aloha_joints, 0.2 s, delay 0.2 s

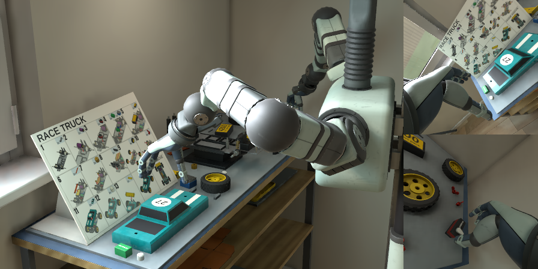R joints 148 47 -65 88 -26 -2 -14, 304 -703 71, 0 0 -100, 70 -72 0, 36, tips 13 6 105, 13 73 106, 5 36 63, -9 34 55. L joints 151 63 52 129 65 -1 -37, 443 257 214, 1 0 -100, -98 18 -1, 81, tips 13 10 103, 18 -89 104, 3 -89 105, -11 -90 102. Torso joints 675. Base. Camera -19 1421 772, 29 -89 -35, -95 -30 -1
[2.633, 1.105, 0.909, 2.247, 1.137, -0.020, -0.644, 1.00, 0.013, 0.010, 0.103, 0.018, -0.089, 0.104, 0.003, -0.089, 0.105, -0.011, -0.090, 0.102, 2.590, 0.820, -1.128, 1.534, -0.450, -0.029, -0.241, 0.45, 0.013, 0.006, 0.105, 0.013, 0.073, 0.106, 0.005, 0.036, 0.063, -0.009, 0.034, 0.055, 0.675, 0.000, 0.000, 0.000]

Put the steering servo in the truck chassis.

[2.633, 1.105, 0.909, 2.247, 1.138, -0.020, -0.644, 1.00, 0.013, 0.010, 0.103, 0.018, -0.089, 0.104, 0.003, -0.089, 0.105, -0.011, -0.090, 0.102, 2.535, 0.879, -1.070, 1.515, -0.433, 0.021, -0.259, 0.45, 0.013, 0.006, 0.105, 0.013, 0.073, 0.106, 0.005, 0.037, 0.062, -0.009, 0.034, 0.055, 0.675, 0.000, 0.000, 0.000]
